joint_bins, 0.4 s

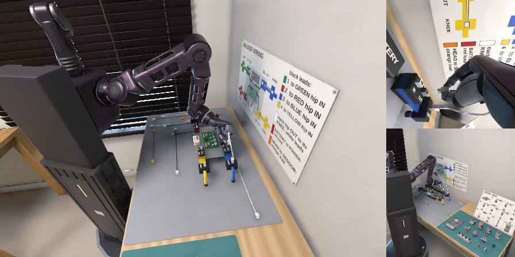R joints -34 124 -38 127 48 -81 131, 149 -555 139, -61 -39 -69, 29 -92 26, 0, tips 11 31 104, 16 47 105, 6 38 53, -8 36 47, -18 35 43. Torso joints 614. Base. Camera -435 -604 646, 76 26 -60, 27 -96 -8

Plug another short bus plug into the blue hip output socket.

103 126 146 117 142 127 141 0 128 128 128 128 128 128 128 128 128 128 128 128 128 128 128 129 128 128 128
